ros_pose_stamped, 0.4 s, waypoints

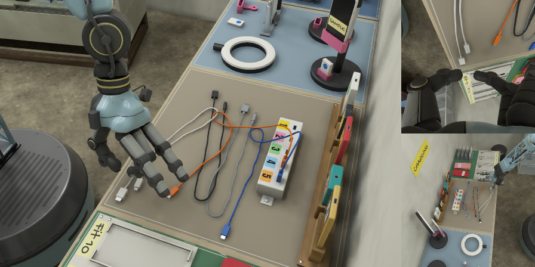R 704 -176 67, 14 -35 -93, 96 -19 22, 22, tips 0 -24 158, 30 124 157, 0 21 160, -30 124 157. Camera 1022 -598 721, -23 64 -73, 94 33 -1
pose: {position: {x: 0.7044, y: -0.1764, z: 0.0667}, orientation: {x: 0.769, y: 0.609, z: -0.053, w: 0.184}}
gripper: {position: 0.0216}
thumb: {thumb_x: 0.0000, thumb_y: -0.0236, thumb_z: 0.1578}
index: {index_x: 0.0303, index_y: 0.1243, index_z: 0.1572}
middle: {middle_x: 0.0000, middle_y: 0.0212, middle_z: 0.1599}
ring: {ring_x: -0.0303, ring_y: 0.1241, ring_z: 0.1573}

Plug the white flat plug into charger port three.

pose: {position: {x: 0.6958, y: -0.1826, z: 0.0104}, orientation: {x: 0.702, y: 0.668, z: -0.122, w: 0.214}}
gripper: {position: 0.0217}
thumb: {thumb_x: 0.0000, thumb_y: -0.0235, thumb_z: 0.1577}
index: {index_x: 0.0303, index_y: 0.1246, index_z: 0.1569}
middle: {middle_x: 0.0000, middle_y: 0.0214, middle_z: 0.1598}
ring: {ring_x: -0.0303, ring_y: 0.1238, ring_z: 0.1573}
